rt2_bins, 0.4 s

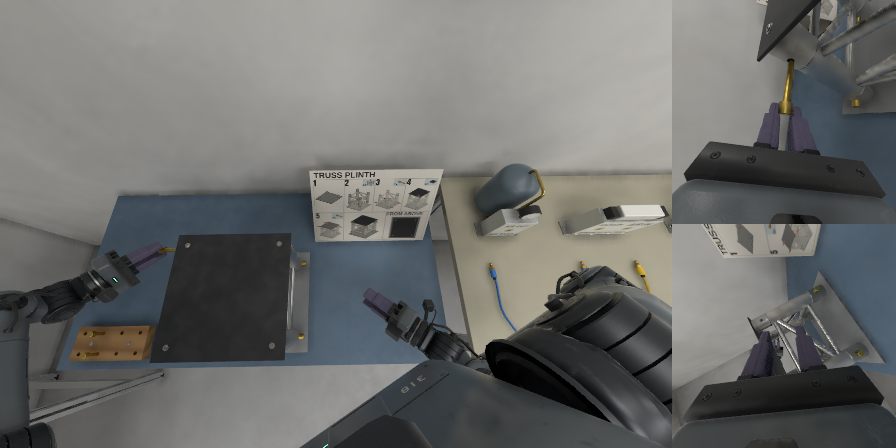R 203 -129 964, 89 38 -27, -33 11 -94, 34. L 599 319 992, 30 -87 -39, -43 25 -87, 17. Base. Camera 208 -28 1631, 32 -18 -93, -49 -87 0

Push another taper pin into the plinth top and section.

0 128 128 128 128 128 128 164 124 121 129 128 128 128 226 128 128 128
